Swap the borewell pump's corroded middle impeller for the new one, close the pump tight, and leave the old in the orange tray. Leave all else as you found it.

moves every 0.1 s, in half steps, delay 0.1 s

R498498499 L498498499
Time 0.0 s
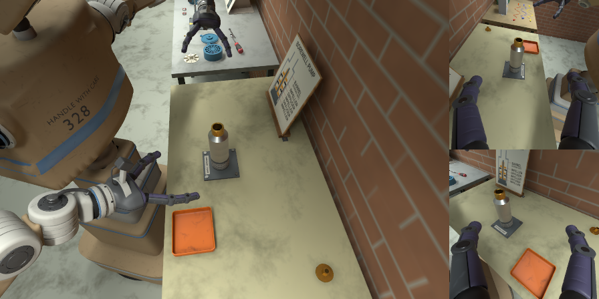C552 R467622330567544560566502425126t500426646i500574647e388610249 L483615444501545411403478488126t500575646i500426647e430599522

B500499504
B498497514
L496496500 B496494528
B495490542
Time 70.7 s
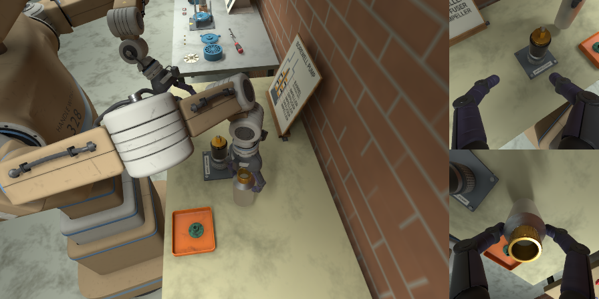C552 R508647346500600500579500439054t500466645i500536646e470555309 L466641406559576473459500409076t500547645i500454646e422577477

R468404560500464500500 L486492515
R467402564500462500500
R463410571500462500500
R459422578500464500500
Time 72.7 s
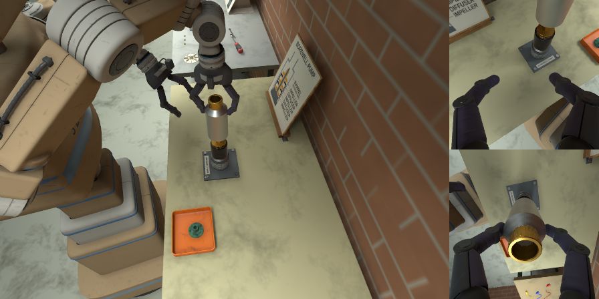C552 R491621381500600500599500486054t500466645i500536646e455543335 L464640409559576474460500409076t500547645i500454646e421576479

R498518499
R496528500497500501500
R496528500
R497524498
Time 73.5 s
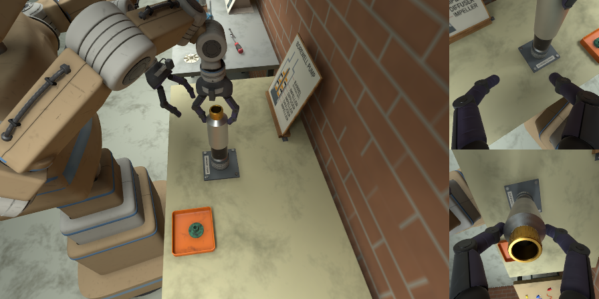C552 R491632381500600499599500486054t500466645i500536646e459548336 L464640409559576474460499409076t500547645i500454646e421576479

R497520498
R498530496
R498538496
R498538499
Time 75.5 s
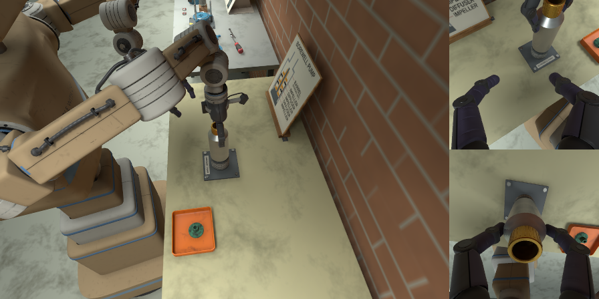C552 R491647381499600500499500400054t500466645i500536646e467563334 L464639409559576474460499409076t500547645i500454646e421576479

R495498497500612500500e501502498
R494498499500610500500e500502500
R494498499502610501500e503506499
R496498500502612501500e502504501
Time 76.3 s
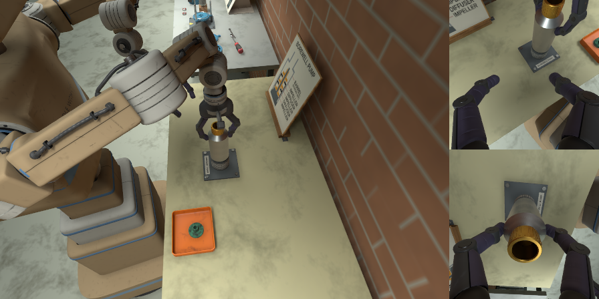C552 R491647381500600501400500507054t500466645i500536646e468563333 L464640409559576474460500409076t500547645i500454646e421576479

R496498502500612500500e498502503
R496498502501610498500e499504506
R496498502501614498500e498502508
R496498502502614501500e496500510
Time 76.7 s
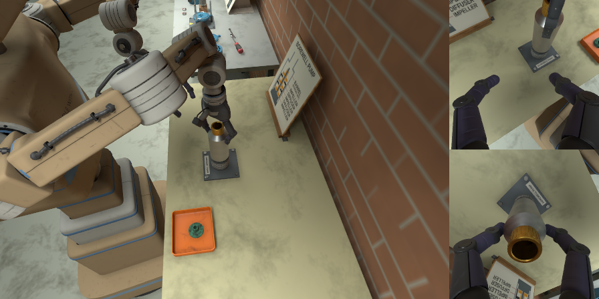C552 R491647381501600501437500578054t500466645i500536646e468562333 L464639409559576474460500409076t500547645i500454646e421576479

R498498503502612501500e496502510
R499498502501610498500e496502510
R499498502501612498500e496502510
R499498502500612500500e495502511
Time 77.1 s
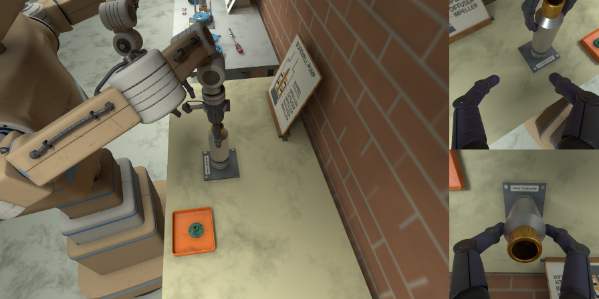C552 R491647381502600500513500599054t500466645i500536646e467562333 L464640409559576474460499409076t500547645i500454646e421576479

R499498502500612500500e497508512 L498498499
R500498500501610498500e496502510
R500498500501590498500
R500496500500566500500
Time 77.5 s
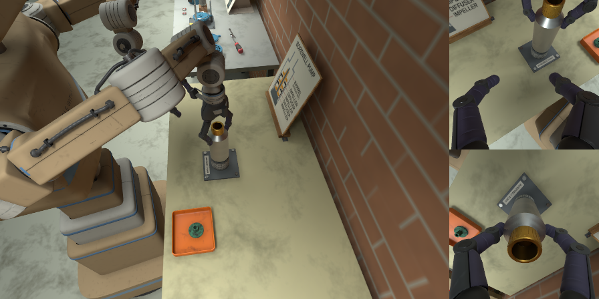C552 R491647381501600499574500567054t500466645i500536646e467562334 L464640409559576474460499409076t500547645i500454646e421576479

R501496498500538500500
hold
R499498497
hold
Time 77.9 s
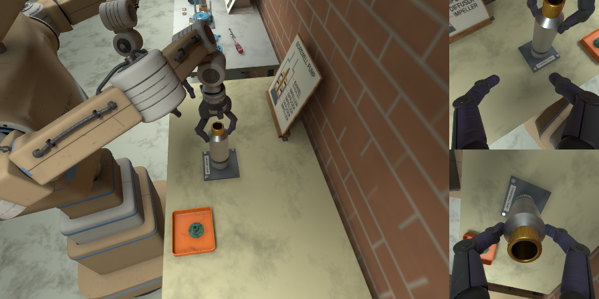C552 R491647381501600499592500540054t500465645i500536646e467564335 L464640409559576474460499409076t500547645i500454646e421576479

hold
R499502497500496500500t500528491i500459485
R499502497500492500500t500510498i500485497
R499500497500488500500t500499500i500501500
R499500497500482500500t500497500i500503500
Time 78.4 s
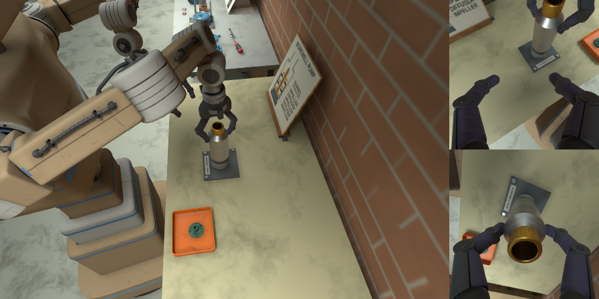C552 R491647381501600499590500543055t500465645i500536646e467564335 L464640409559576474460499409076t500547645i500454646e421576479

R499500497500466500500t500496500i500505500
R498500499501448498500t500492500i500507500e494488501
R498498499501428498500t500492501i500506501
R497496498500410500500t500495501i500503501
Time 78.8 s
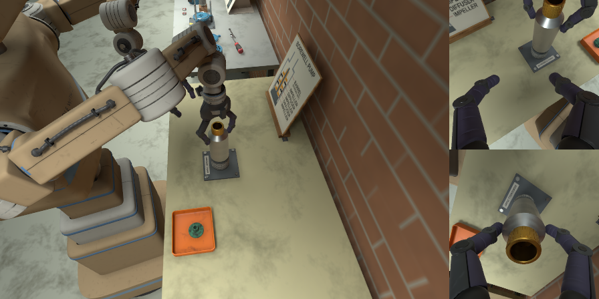C552 R491648381502600499575499566067t500458645i500542646e466561335 L464640409559576474460499409076t500547645i500454646e421576479

R497496498500398500500t500499501
R497498498500392500500
R499498497500390500500t500501500e488478504
R498498496500386500500
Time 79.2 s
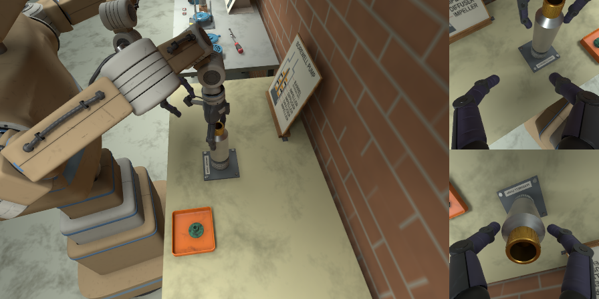C552 R491648381502600500511500599072t500455646i500544647e465557334 L464640409559576474460499409076t500547645i500454646e421576479

R497496498500386500500e496494502
R498496499500386500500
R499498497500386500500e502504501
R498498499500388500500e504508500
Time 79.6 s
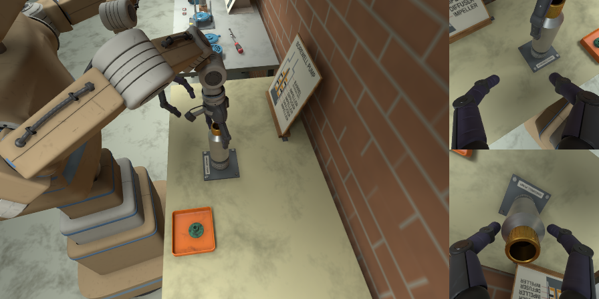C552 R491648381501600501434500575072t500456646i500544647e464555334 L464640409559576474460499409076t500547645i500454646e421576479

R497498498500388500500e506512501
R498498499500386500500
R499498497500386500500e499504506
R497496498500388500500e500506504
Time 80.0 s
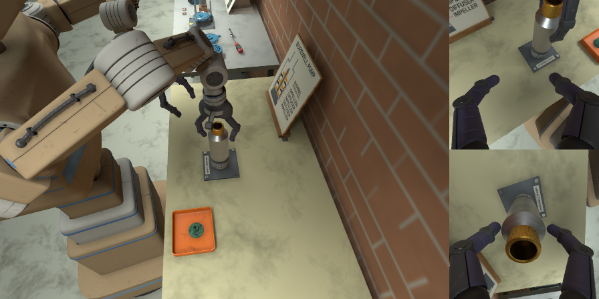C552 R491648381500600501400500503072t500456646i500544647e464556334 L464640409559576474460499409076t500547645i500454646e421576479

R497498498500386500500e502510504
R498496499501386498500e500506507
R498498499501388498500
R498498499500386500500e496504510
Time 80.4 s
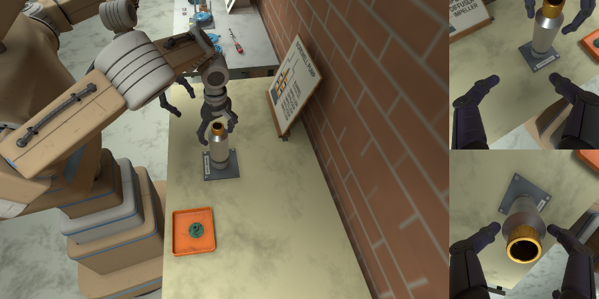C552 R491648381499600501429500429072t500456646i500544647e464556335 L464640409559576474460499409076t500547645i500454646e421576479

R497498498500386500500e502512508
R498498496500386500500e500508507
R499496497500386500500e498504508
R498496499500388500500e499506506
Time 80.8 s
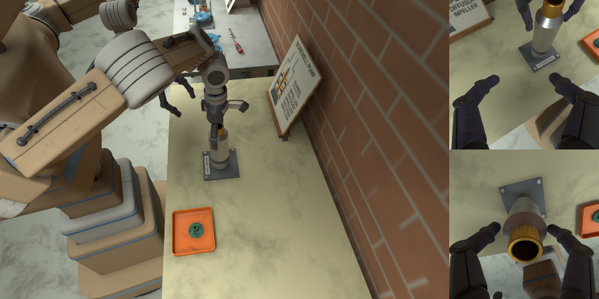C552 R491648381498600500504500400072t500456646i500544647e464556336 L464640409559576474460499409076t500547645i500454646e421576479

R498498499500388500500e499506506
R497498498501388498500e500504504
R497498498501384498500
R499498497500390500500
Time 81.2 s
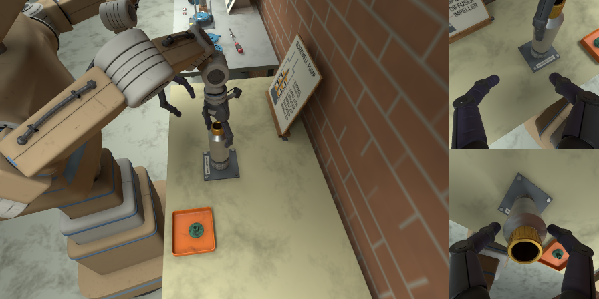C552 R491648381499600499575500434072t500456646i500544647e463556336 L464640409559576474460499409076t500547645i500454646e421576479

R499496497500408500500e492494509
R497496498500436500500
R497498498500464500500
hold
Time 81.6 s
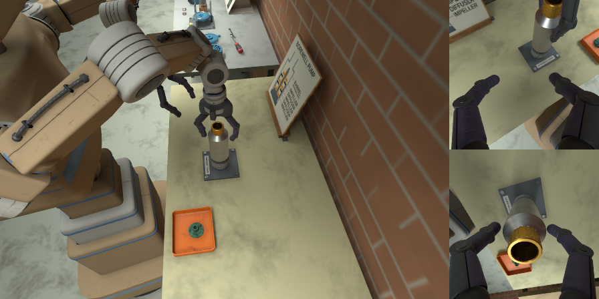C552 R491648381500600498599500488072t500456646i500544647e461554337 L464640409559576474460499409076t500547645i500454646e421576479

R498498499500498500500
hold
hold
Rt500506500i500494500
Rt500512500i500488500
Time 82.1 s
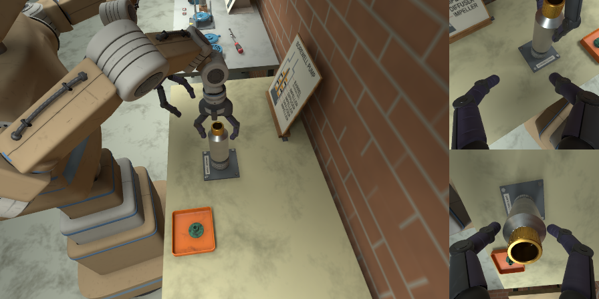C552 R491648381500600498599500490070t500456646i500543647e461554337 L464640409559576474460499409076t500547645i500454646e421576479

Rt500512500i500488500
Rt500504500i500497500
Rt500512497i500480495
Rt500525492i500461486
R499498497500504500500t500535486i500449476
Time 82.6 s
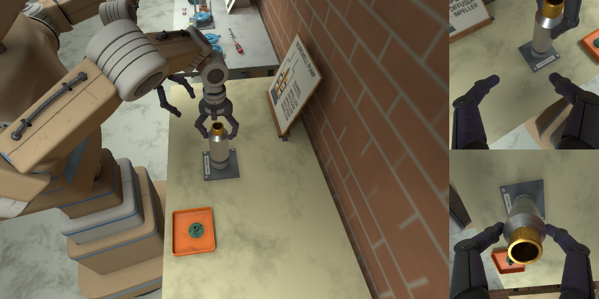C552 R491648381500600498599500490056t500464646i500536646e461554337 L464640409559576474460499409076t500547645i500454646e421576479

R498496496500524500500t500535487i500450477
R498496496500548500500t500537486i500448476
R499496497501576498500
R499496497501600498500
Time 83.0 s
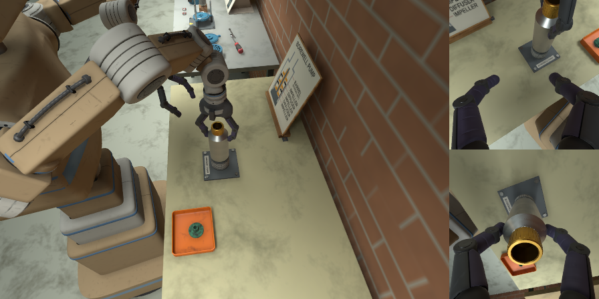C552 R491648381500600498591500459054t500465645i500536646e463556337 L464640409559576474460499409076t500547645i500454646e421576479

R498496496500612500500
R498496496500612500500
R497496498500612500500
R497496498500614500500
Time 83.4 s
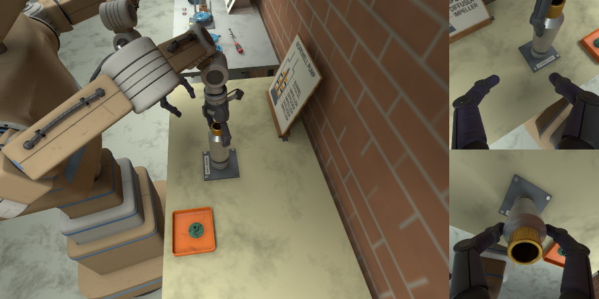C552 R491648381499600499532500405054t500465645i500536646e466561335 L464640409559576474460499409076t500547645i500454646e421576479

R497496498500612500500
R495496497500612500500e507514497
R495496497500614500500e502502497
R494496499500612500500e500500500
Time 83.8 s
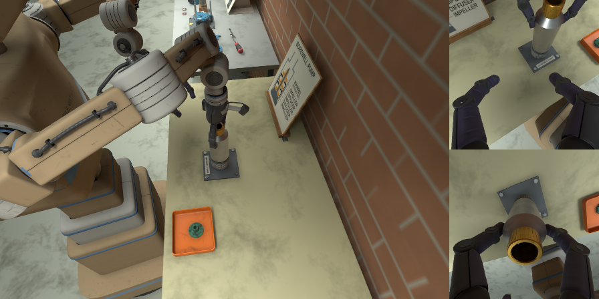C552 R491648381499600500453500412054t500465645i500536646e467563334 L464640409559576474460499409076t500547645i500454646e421576479

R494496499500616500500e500500500
R496496500500614500500e500502500
R496496500500612500500e499500502
R494496501500612500500
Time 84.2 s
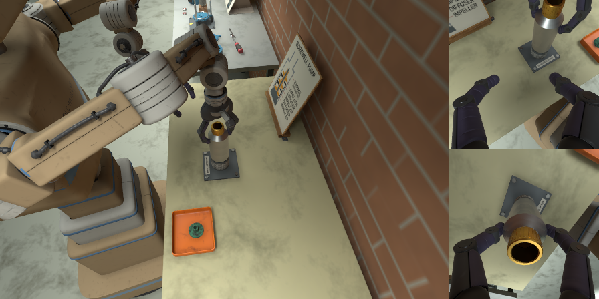C552 R491648381500600501403500475054t500465645i500536646e468563333 L464640409559576474460500409076t500547645i500454646e421576479

R494496501502612501500e501504503
R494496501503612499500e499498502
R494496501500612500500e497498505
R496496502500612500500e496498507
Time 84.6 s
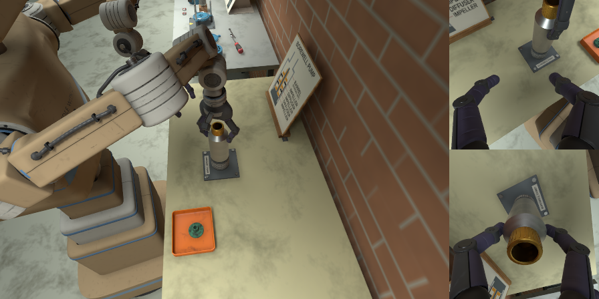C552 R491648381501600501416500554054t500465645i500536646e468563332 L464640409559576474460500409076t500547645i500454646e421576479

R496496502500612500500e496502510
R496496502500612500500e495498509
R497496501500612500500e495498509
R499496502501612498500e496502510
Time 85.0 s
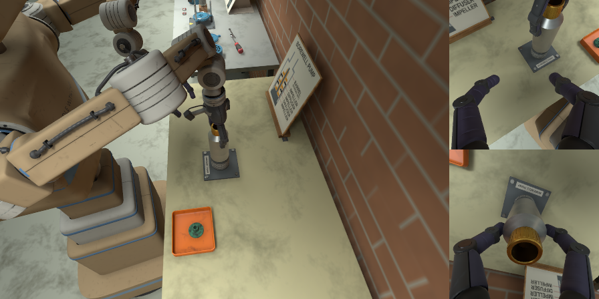C552 R491648381501600500482500598054t500465645i500536646e467562333 L464640409559576474460499409076t500547645i500454646e421576479

R499496502501612498500e498504508
R499496502501614498500e496504510
R499496502500614500500e495504511
R500496500500608500500e496504510
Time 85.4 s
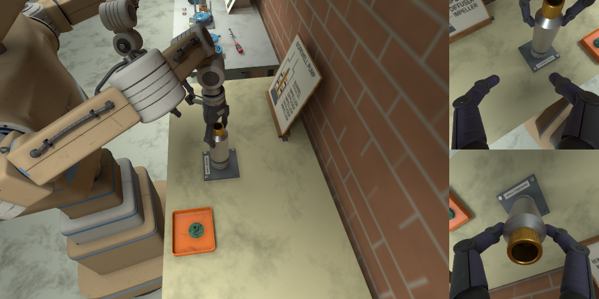C552 R491648381501600499560500580054t500465645i500536646e467563334 L464640409559576474460500409076t500547645i500454646e421576479

R500496500500590500500
R498496499501566498500
R498496499501538498500
hold
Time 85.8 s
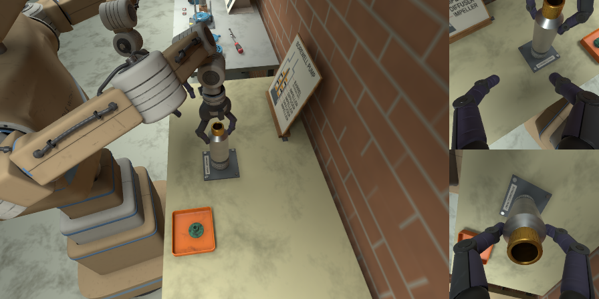C552 R491648381501600499591500541054t500465645i500536646e467564335 L464640409559576474460499409076t500547645i500454646e421576479

hold
hold
R499496497500496500500t500519495i500471492
R499496497500492500500t500499500i500499500
R498496499500490500500t500498500i500502500
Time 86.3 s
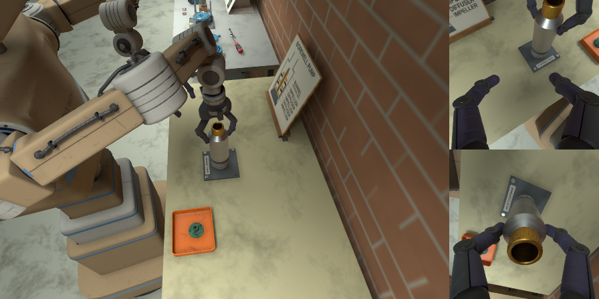C552 R491648381501600499591500542055t500464645i500536646e467564335 L464640409559576474460499409076t500547645i500454646e421576479

R498496499500484500500t500497500i500504500
R497496498500468500500t500494500i500507500
R498496496500450500500t500493500
R498498496500428500500t500495500e494486501
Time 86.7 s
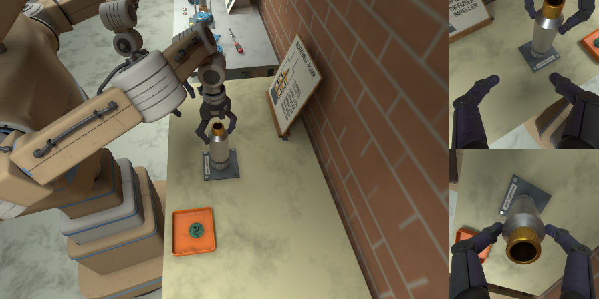C552 R491648381501600499582500557065t500459646i500541646e467563335 L464640409559576474460499409076t500547645i500454646e421576479

R499498497500412500500t500498500
R497498498500398500500
R497496498500390500500t500501500e490478501
R497498498500390500500
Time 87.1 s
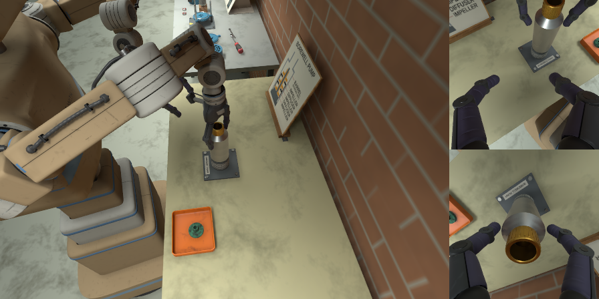C552 R491648381502600500529500596072t500455646i500543646e465559334 L464640409559576474460499409076t500547645i500454646e421576479

R498498499500388500500
R499498497500388500500
R497496498500388500500e498498499
R497496498500386500500e504506498
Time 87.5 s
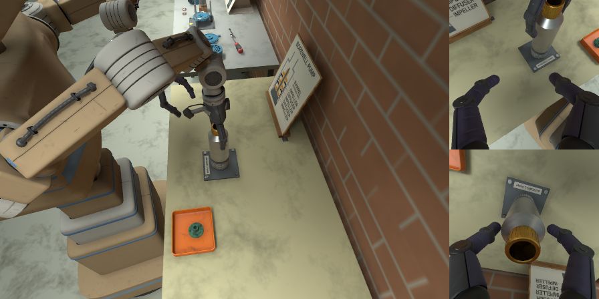C552 R491648381502600501451500587071t500456646i500544646e464556334 L464640409559576474460499409076t500547645i500454646e421576479

R499498497500386500500
R499498497500386500500e501504503
R497498498500388500500e502508504
R498498499500390500500e502508504
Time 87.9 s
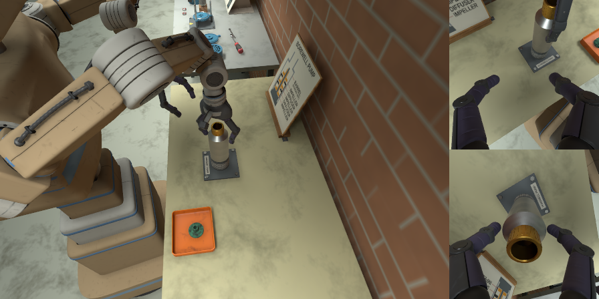C552 R491648381500600501403500523071t500456646i500544646e464556334 L464640409559576474460499409076t500547645i500454646e421576479

R498496499500388500500e499504506
R497496498500388500500e500508507
R498496499500386500500
R499498497500388500500e500508507
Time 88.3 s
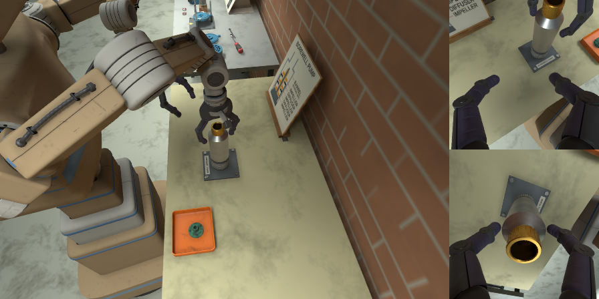C552 R491648381499600501416500446071t500456646i500544646e464556335 L464640409559576474460499409076t500547645i500454646e421576479

R498498499500386500500
R498498499500388500500e500510507
R497496498501384498500e501508506
R498498496500386500500e500506504
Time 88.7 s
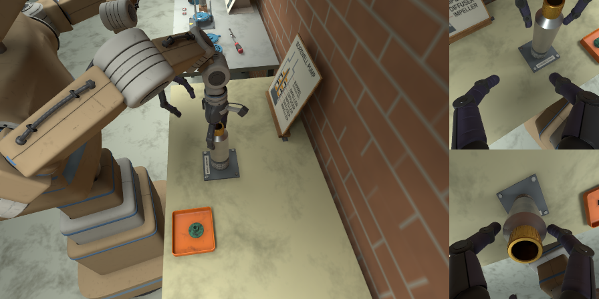C552 R491648382498600500483500401071t500456646i500544646e464557336 L464640409559576474460499409076t500547645i500454646e421576479

R498498496500388500500e498504508
R498498499500388500500e498504508
R498498499500386500500e498502508
R498498499500388500500
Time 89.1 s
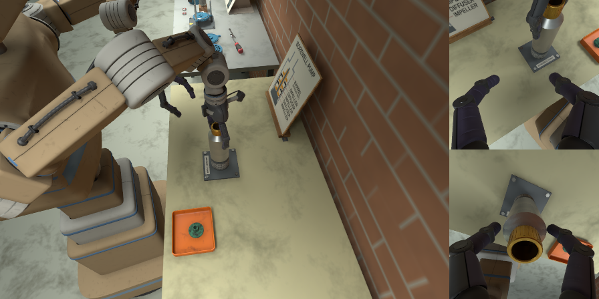C552 R491648381499600499561500421071t500456646i500544646e463557336 L464640409559576474460499409076t500547645i500454646e421576479

R497498498500392500500
R497496498500410500500
R498496496500434500500
R499498497502462501500
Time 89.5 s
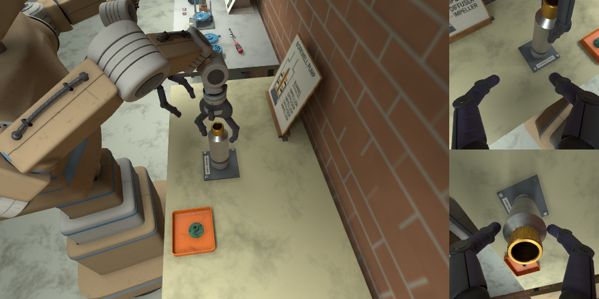C552 R491648381500600498598500479071t500456646i500544646e461553338 L464640409559576474460499409076t500547645i500454646e421576479

R498498499
hold
hold
hold
Rt500506500i500494500
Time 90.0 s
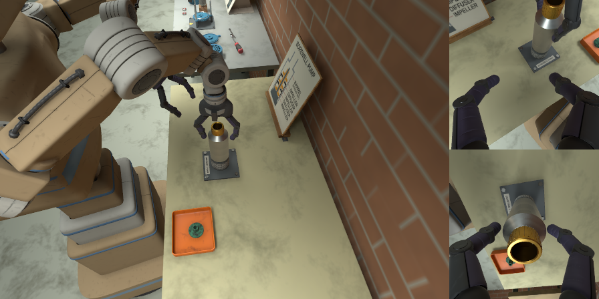C552 R491648381500600499599500490071t500456646i500544646e461553338 L464640409559576474460499409076t500547645i500454646e421576479

Rt500512500i500488500
Rt500512500i500488500
Rt500503500i500497500
Rt500511498i500481496
Rt500525493i500461487
R499498497500504500500t500535487i500449477
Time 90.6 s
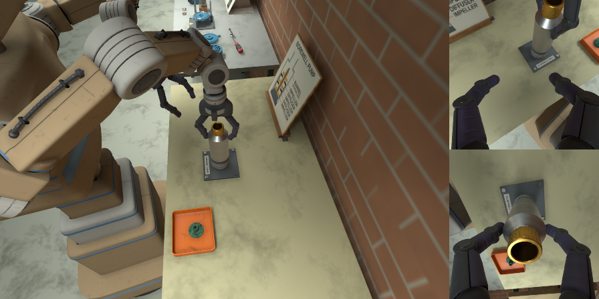C552 R491648381500600499599500490055t500464646i500536646e461553338 L464640409559576474460499409076t500547645i500454646e421576479

R497498498500524500500t500535487
R497496498501548498500t500537486i500449476
R497496498500578500500
R499496497500600500500
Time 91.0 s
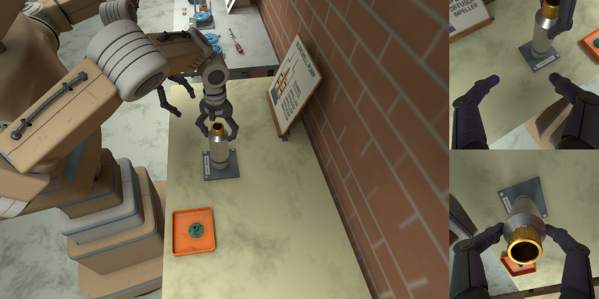C552 R491648381500600499591500459054t500465645i500536646e462555337 L464640409559576474460499409076t500547645i500454646e421576479

R497496498500612500500
R497496498500612500500
R497496498500614500500
R497496498500612500500
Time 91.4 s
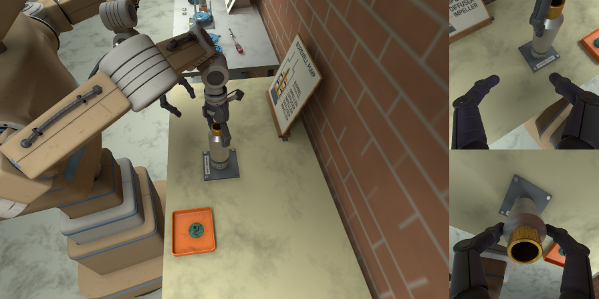C552 R491648381499600500531500405054t500465645i500536646e465559335 L464640409559576474460499409076t500547645i500454646e421576479

R497496498500612500500
R497496498500614500500
R497496498500614500500e507516497
R496496500500612500500e501506503
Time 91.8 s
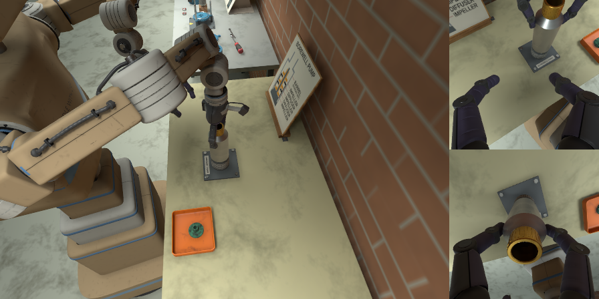C552 R491648381499600501452500412054t500465645i500536646e468563334 L464640409559576474460499409076t500547645i500454646e421576479

R496496500500612500500e499500502
R496496500500614500500e500502500
R496496500502614501500e500500500
R496496500502614501500e499498502
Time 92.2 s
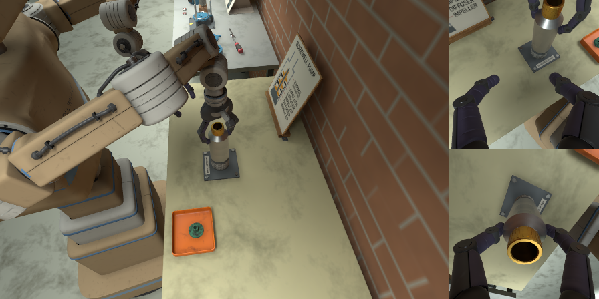C552 R491648381500600501403500476054t500465645i500536646e468563333 L464640409559576474460500409076t500547645i500454646e421576479

R494496501500612500500e499500502
R494496501500612500500
R496496502500612500500e499504506
R496496502500614500500e496498507
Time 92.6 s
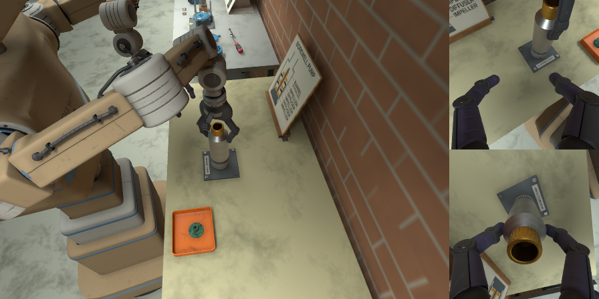C552 R491649381501600501415500553054t500465645i500536646e468564332 L464640409559576474460500409076t500547645i500454646e421576479

R496496502500614500500e495498509
R497496501500614500500e498504508
R497496501500612500500e497500505
R499496502501614498500e496498507
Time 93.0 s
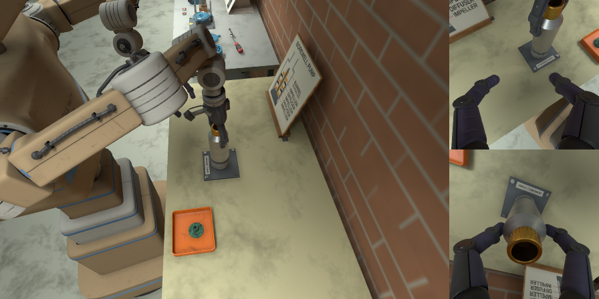C552 R491649381501600500483500598054t500465645i500536646e468563333 L464640409559576474460500409076t500547645i500454646e421576479

R499496502501612498500e495498509
R499496502500614500500e496504510
R500496500500612500500e495502511
R500496500501608498500
